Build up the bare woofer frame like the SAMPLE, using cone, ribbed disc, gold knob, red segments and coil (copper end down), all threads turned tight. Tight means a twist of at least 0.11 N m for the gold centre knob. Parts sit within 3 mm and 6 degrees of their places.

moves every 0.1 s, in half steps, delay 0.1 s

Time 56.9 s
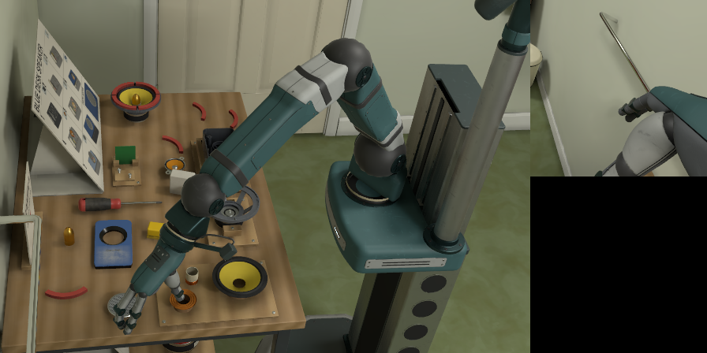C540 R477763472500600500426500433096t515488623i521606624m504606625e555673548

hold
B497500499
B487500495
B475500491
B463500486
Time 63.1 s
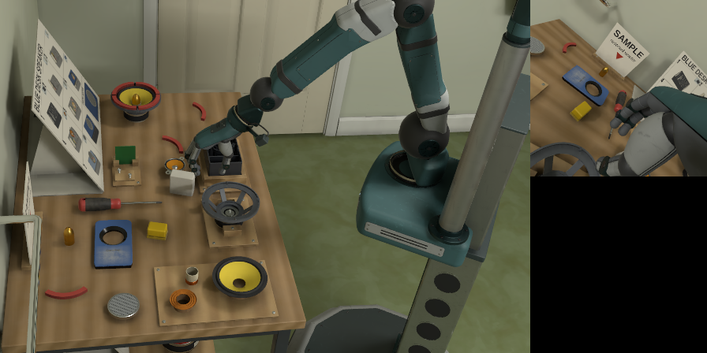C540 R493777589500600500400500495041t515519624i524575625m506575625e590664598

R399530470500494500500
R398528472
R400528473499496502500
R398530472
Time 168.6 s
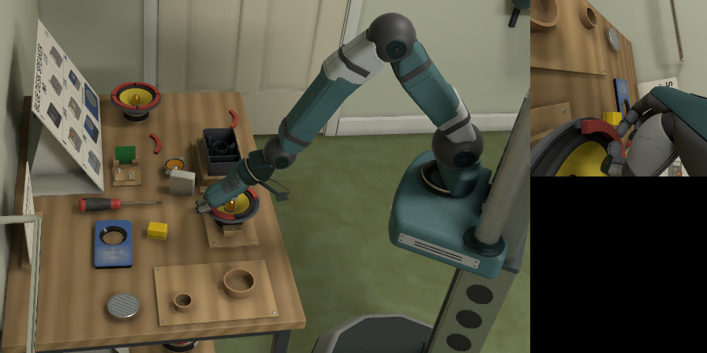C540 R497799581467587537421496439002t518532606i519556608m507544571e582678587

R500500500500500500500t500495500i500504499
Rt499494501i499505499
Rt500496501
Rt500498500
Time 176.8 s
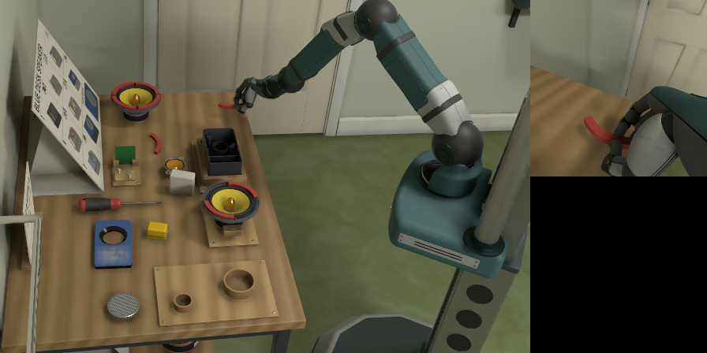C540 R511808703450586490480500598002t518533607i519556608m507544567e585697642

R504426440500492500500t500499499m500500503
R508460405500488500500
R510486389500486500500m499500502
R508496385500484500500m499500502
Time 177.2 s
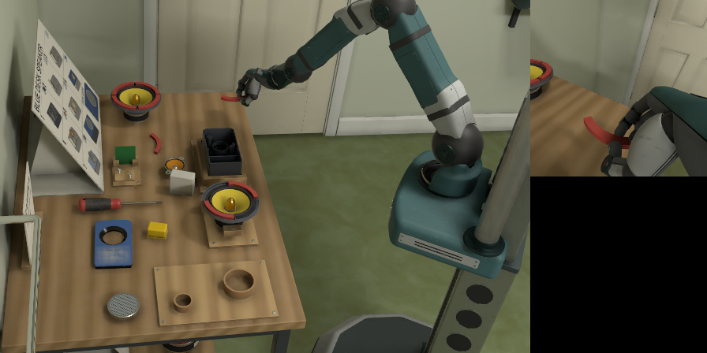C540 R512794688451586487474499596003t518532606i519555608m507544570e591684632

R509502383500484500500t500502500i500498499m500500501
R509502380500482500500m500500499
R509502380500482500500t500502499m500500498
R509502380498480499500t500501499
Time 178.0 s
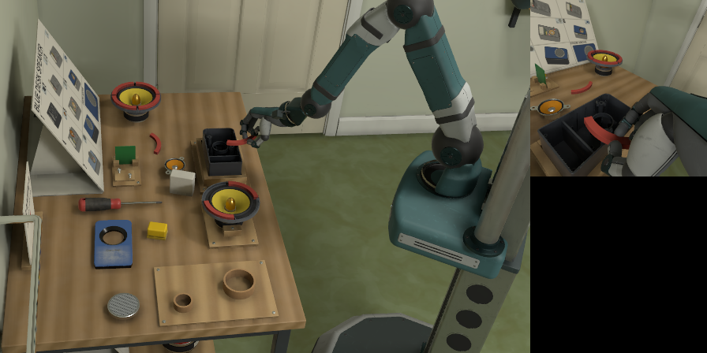C540 R518794639456587475448499586002t518533606i519555608m506544569e595673613

R507500379500474500500
R508500378500474500500
R508500378497474500500
R507502379497472500500
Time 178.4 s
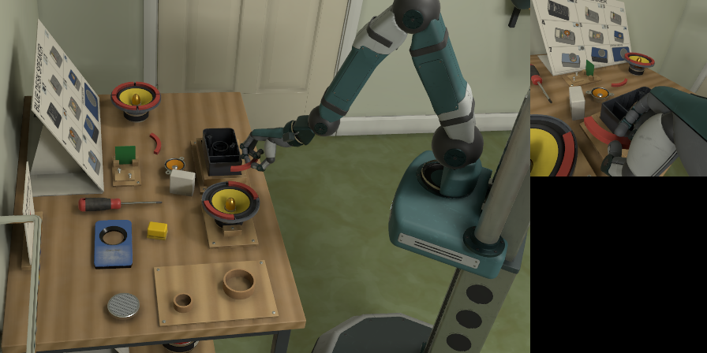C540 R520794615462587468434498575002t518533606i519555608m506544571e596670604

R505502378500470500500
R507502382500470500500
R506506404499476502500
R505510431497484500500
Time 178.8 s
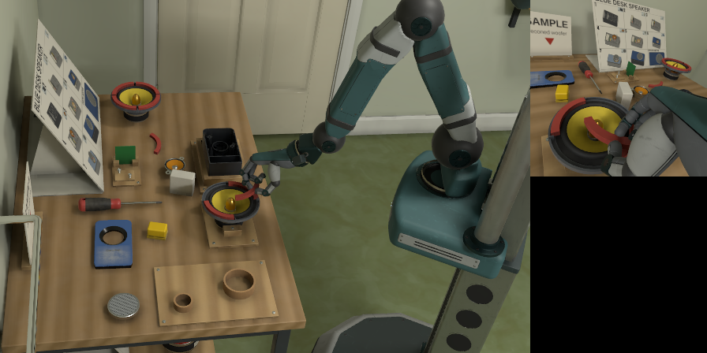C540 R523795591469587461420498560002t518533606i519555608m506544571e596669596

R500508460
hold
hold
hold
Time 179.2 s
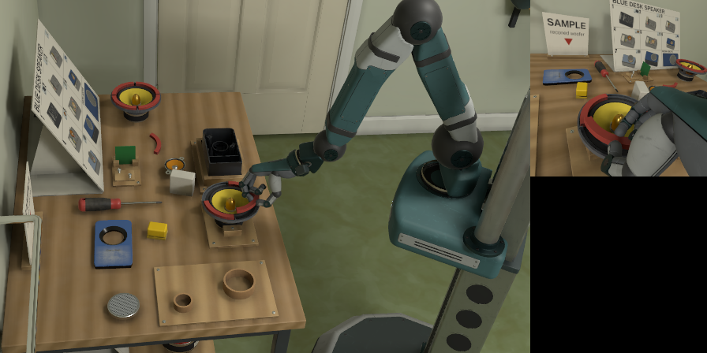C540 R523796584471586459417499556002t518533606i519555608m506544571e595670593

hold
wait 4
R498508499504496505500
R500518497508492509500
R500522500507494508500
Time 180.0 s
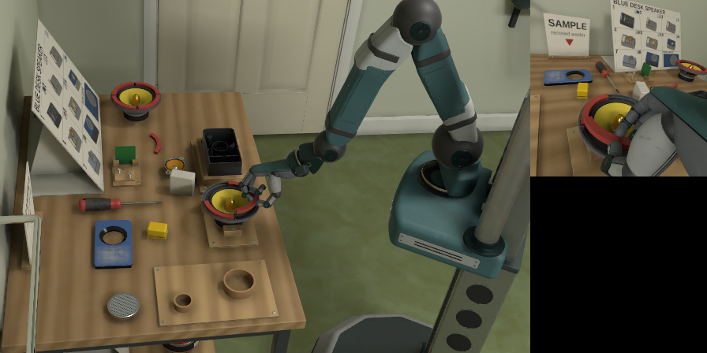C540 R523796584470586459416497555002t518533606i519555608m506544571e593671592

R500518500
R500510500
hold
hold
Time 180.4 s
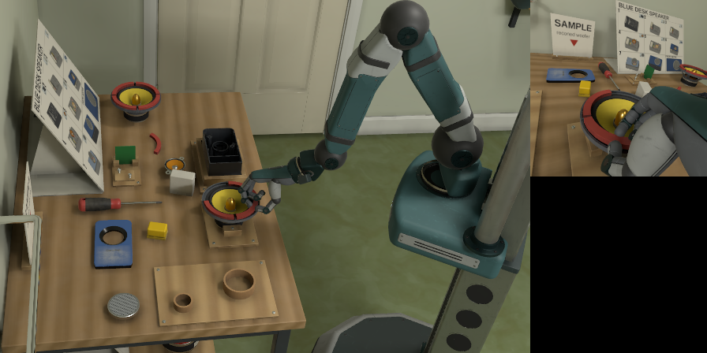C540 R523800584468586461415493552002t518533606i519555608m506544571e589674592

Ri500499499
Ri500499500
Rt500499500i500501500
Rt500496500i500503500
Rt500495500i500505499
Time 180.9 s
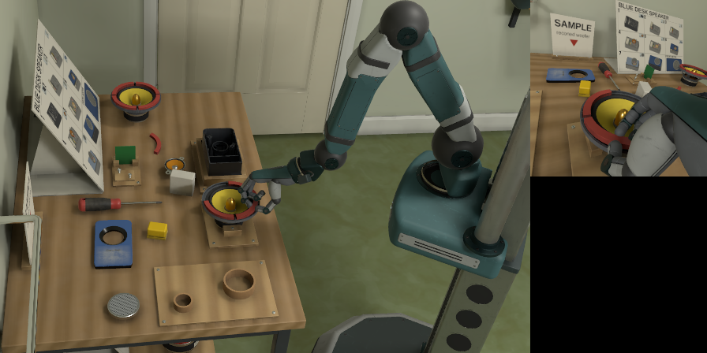C540 R523800584468586461415493552003t518532606i519556608m506544571e589674592

hold
Ri499505500
Rt500502500m500500502
R500496500t500501500i499504500
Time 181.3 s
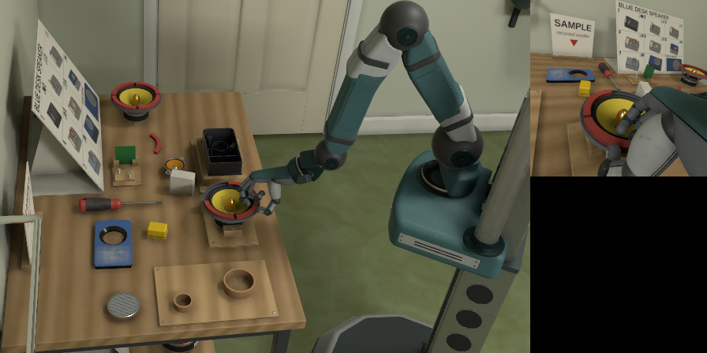C540 R523800584468586461415493552010t518528606i518561607m506544571e588674592

R500478500m500500502
R500460500
R503454500m500500501
R503458500
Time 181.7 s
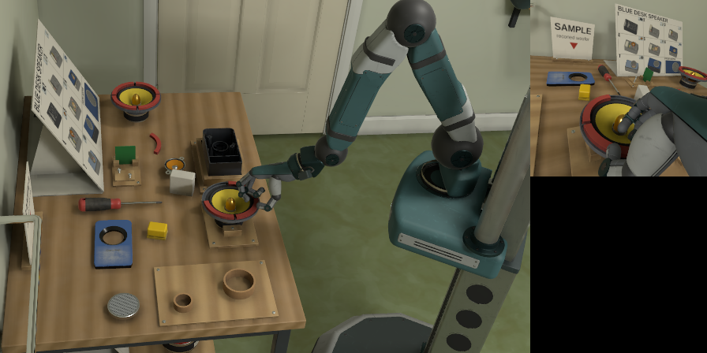C540 R522796584468586461415492552011t518529606i518565607m506544573e593671592

R500476500
R500492500
hold
R500500500
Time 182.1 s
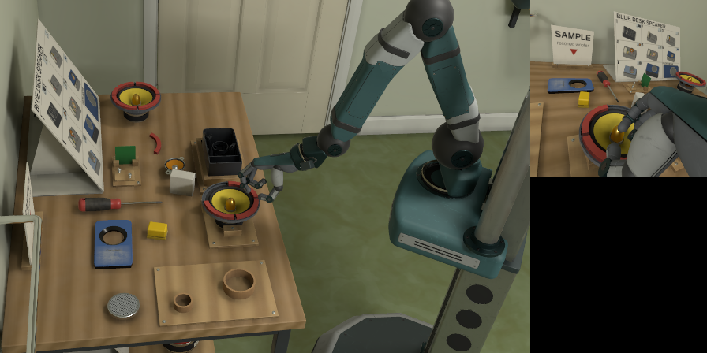C540 R523790584468586461415492552011t518529606i518565607m506544574e600667592

B501500500
B509500500
B523500500
B532500500
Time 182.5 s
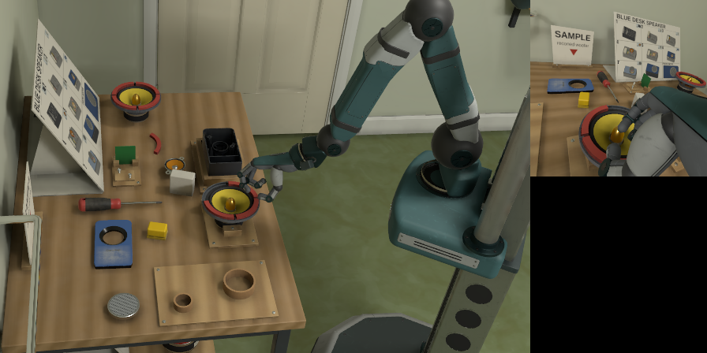C540 R522790584468586461415492552011t518529606i518565607m506544574e598667593

B530500499
B517500499
hold
hold
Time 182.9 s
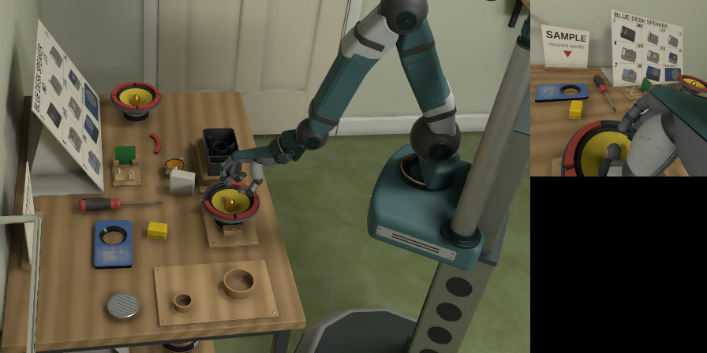C540 R511791589469586461415493552011t518529606i518565607m506544574e588667597

hold
hold
R485502523508498499500t499494501i499506500
R466504547518496496500
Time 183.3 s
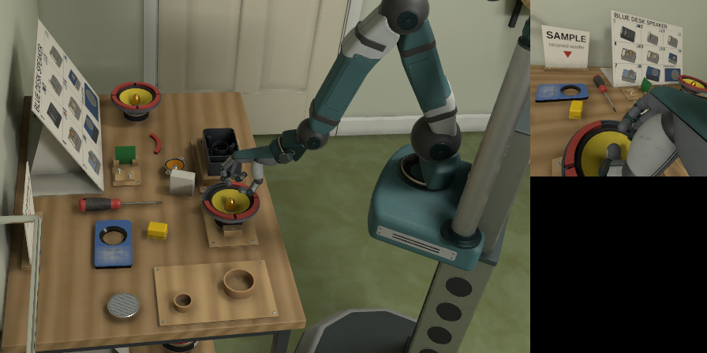C540 R511790589468586461415493552011t518529606i518565607m506544574e588667597

R450508572525494494500
R440510588530492493500
R437510595532490492500
R436510597532488492500
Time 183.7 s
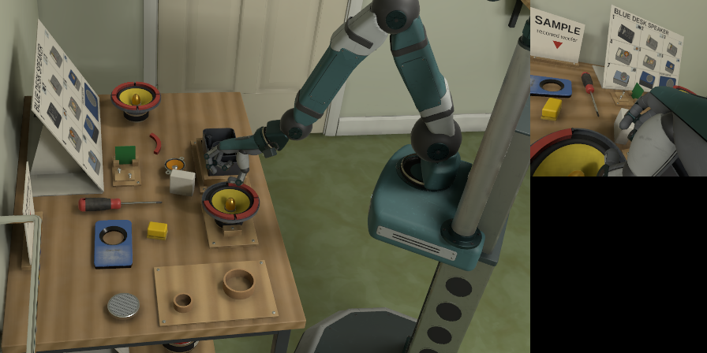C540 R502792603473593475412487547020t517523607i517571607m506544574e583670601

R434510598531486489500
R434510598531486489500
R437510598531484489500
R437512598530482488500
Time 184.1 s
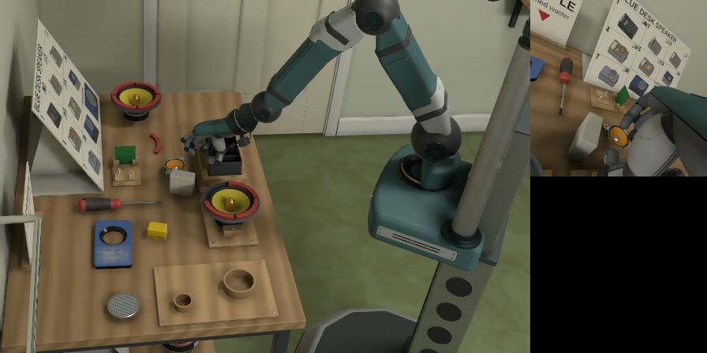C540 R488795623483598494407485534020t517523607i517571607m506544574e575676608

R436512597528482486500
R436512597528480486500
R436512597527478488500
R437512595527478488500
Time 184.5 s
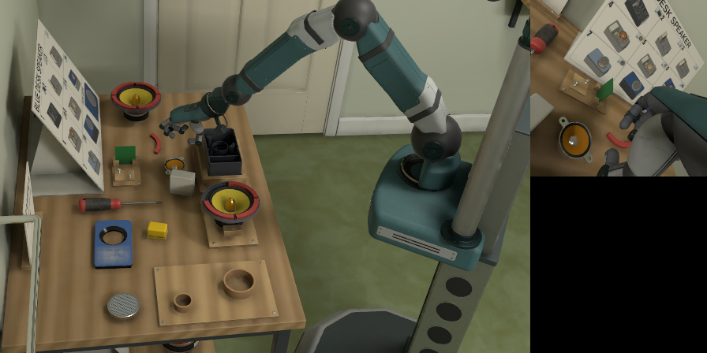C540 R474797644493599513402490518020t517523607i517571607m506544574e566685616

R438518594525478487500
R444528586524478488500
R463542558516486492500
R484548528507494498500
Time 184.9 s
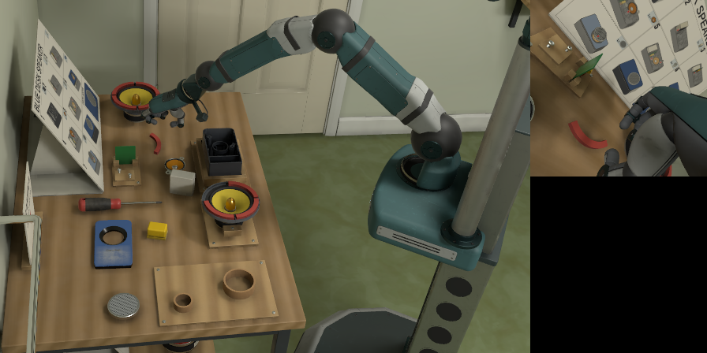C540 R461802664499595531400499500020t517523607i517571607m506544574e557699624

R494532508504498501500
R499512502
hold
R500500500500500500500
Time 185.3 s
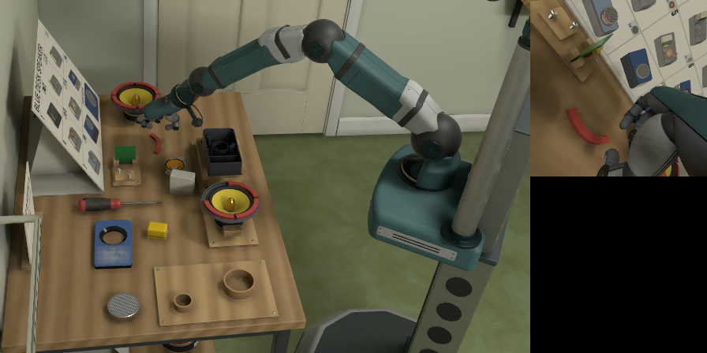C540 R459808668499594534400500497020t517523607i517571607m506544574e554706627

hold
hold
R497524500
R494548501
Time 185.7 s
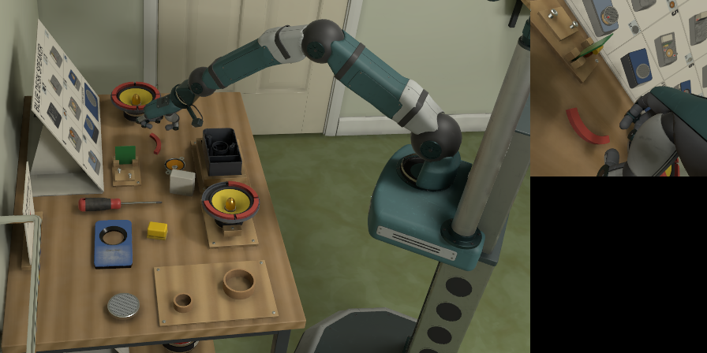C540 R459808668499594534400500497020t517523607i517571607m506544574e554706627

R494554501
R498544499
R501524498
R500508500
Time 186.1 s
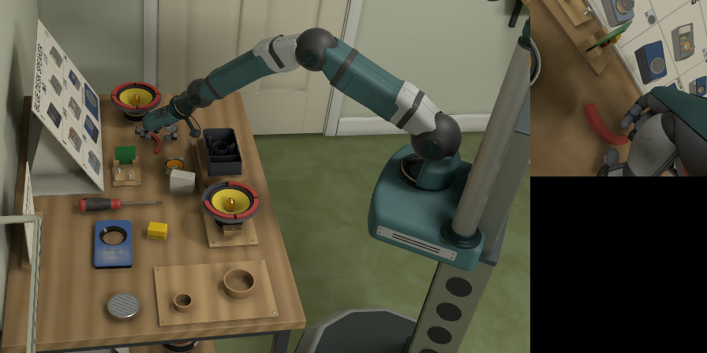C540 R458818668499594534400500497020t517523607i517571607m506544574e551713628

hold
hold
Rt501512500i502489501
hold
Ri501489500
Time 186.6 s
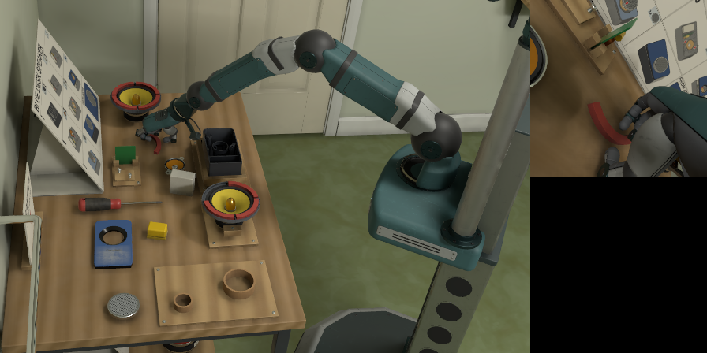C540 R458819668499594534400500497012t517528607i518566608m506544574e551714628

Rt500497499i500500499
Rt500498498i500499498m500500498
Rt500501498i500498498m500500497
R490500500499502502500m500500497
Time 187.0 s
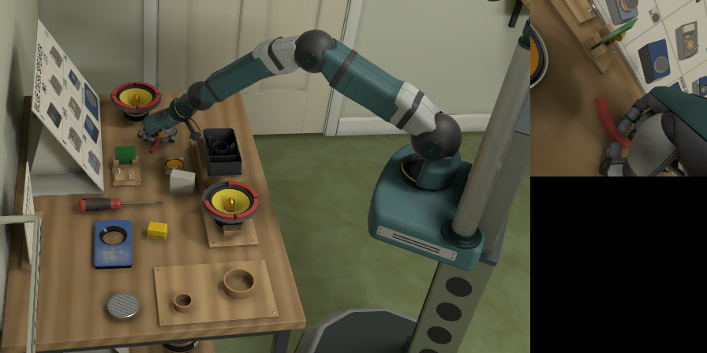C540 R458819668499594534400500497007t518531606i518561606m506544573e551714628

R472500496496502502500t500504499i500496499m500500497
R468500496490512507500t500503499i500497500m500500497
R481498498480526513500t500501500i500499501m500500497
R494498501471540518500m500500497
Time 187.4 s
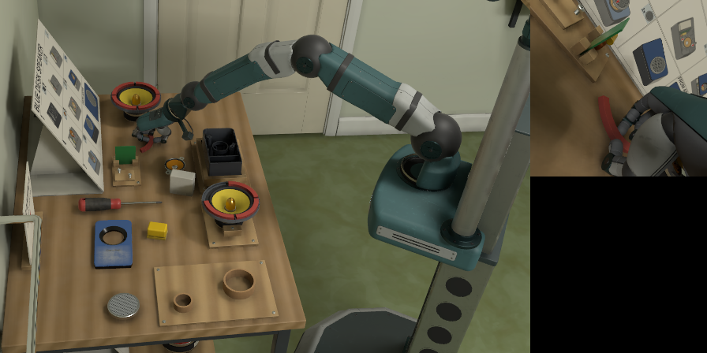C540 R453820667498596529400497504002t518534605i519558606m506544569e549717628

R500498503464548520500m500500497
R500500503460550522500t500501500i500498499
R502500501459552524500m500501498
R504502501459552524500t500502499i500497498m500501498
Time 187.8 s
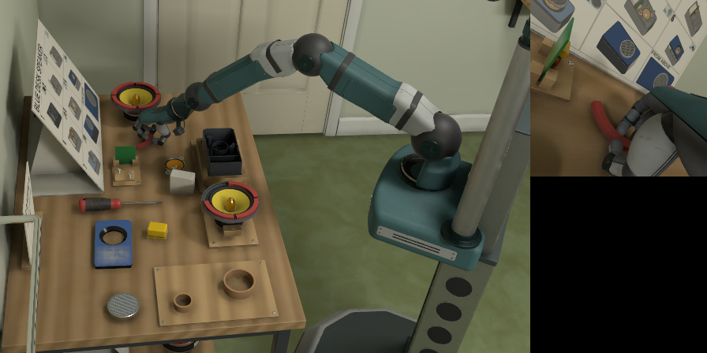C540 R453820667489599504409488540002t518535605i518558607m506544566e550717629

R504502501459550524500t501503499m500501498
R503502502459548524500i501497499m500500498
R504504501458548526500
R504504501463542525500t500502500i500498500
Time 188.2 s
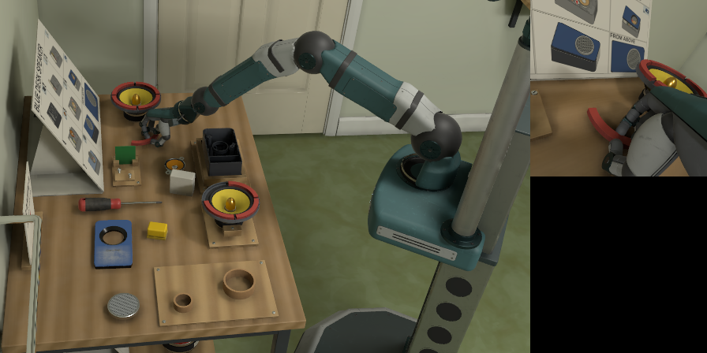C540 R452819666468593482433492574002t518535605i519558607m506545563e551716630

R503504500471532518500t500501500m500500501
R501502498481520511500m500500503
R500502500
hold
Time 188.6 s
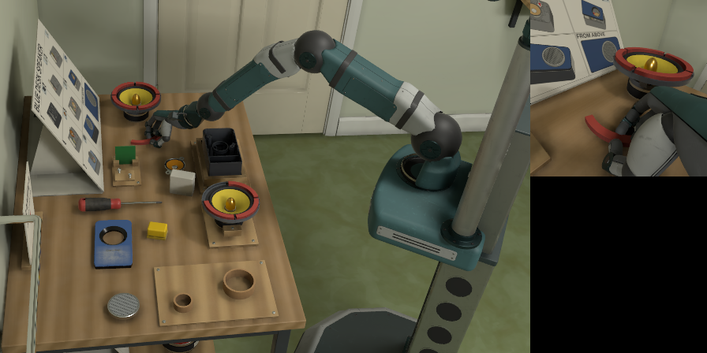C540 R452820666453584473450500587002t518535606i518558607m506545565e551715630

Rt500502499i501497499
Rt500503499
R493502492498502503500
R479502479494504511500
R469502468491506515500
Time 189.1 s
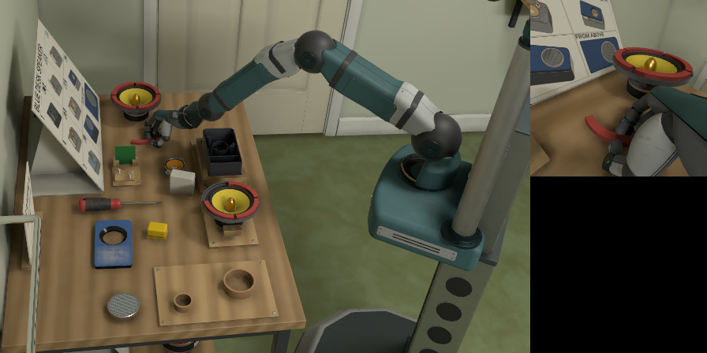C540 R452820665452583473451500587001t518535606i519557607m506545566e551716630

R467504464489506517500t500502500
R474492472495500506500i500498499m500499501
R485470483505490491500m500499502
R492444494508488486500t501502499
